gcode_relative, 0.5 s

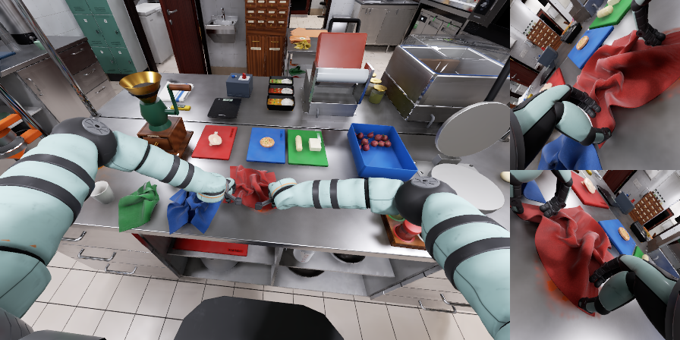R 501 -15 873, 0 0 -100, 98 18 0, 30, tips 13 18 105, 17 61 105, 4 61 105. L 507 145 873, 0 0 -100, -100 9 0, 29, tips 13 -18 104, 18 -61 105, 4 -60 105. Base. Head 6 46. Camera 88 8 1489, 67 7 -74, 10 -100 0

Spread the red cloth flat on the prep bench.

T1 G91 G1 X0.0 Y0.0 Z0.0 A0.0 B0.0 C0.0 S16.7
T1 M100 (thumb) 0.1 7.0 0.1
T1 M100 (index) 0.1 -7.1 0.0
T1 M100 (middle) -0.2 -7.6 -0.3
T2 G91 G1 X0.3 Y0.1 Z-0.3 A0.0 B0.0 C0.0 S20.0
T2 M100 (thumb) -0.1 -5.4 0.0
T2 M100 (index) -0.2 5.0 -0.3
T2 M100 (middle) -0.8 5.6 0.3
